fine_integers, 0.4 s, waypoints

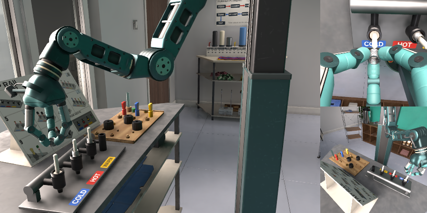R 429 356 172, 0 0 -100, -51 -86 0, 13, tips 0 -14 152, 14 8 152, -12 7 152. Base. Camera 43 930 439, 18 -94 -29, -98 -18 -3
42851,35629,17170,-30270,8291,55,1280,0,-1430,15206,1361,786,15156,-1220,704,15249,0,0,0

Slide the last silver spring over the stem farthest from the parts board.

42665,35582,14833,-30187,8268,51,0,0,-595,14794,461,186,14656,-120,-96,14549,0,0,-1
